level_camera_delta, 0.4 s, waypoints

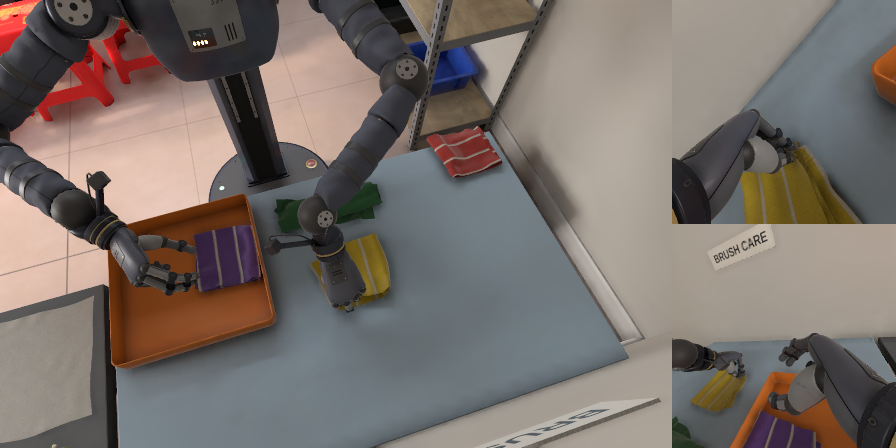R -295 675 262, 82 57 9, 25 -22 -94, 50, tips 14 14 124, 23 79 125, 6 79 125, -10 40 66, -21 39 59. L -12 825 234, 14 99 -1, -28 5 96, 0, tips 14 -39 125, 24 -50 126, 5 -50 126, -10 -41 57, -22 -42 52. Base. Camera 847, -3 89 45, 100 3 0

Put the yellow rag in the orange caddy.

R500500500500500500499t500500500i500500500m500500501r500500500l500500500 L501488502t502481493i497508497m500510495r499499499l500500499 B500500500
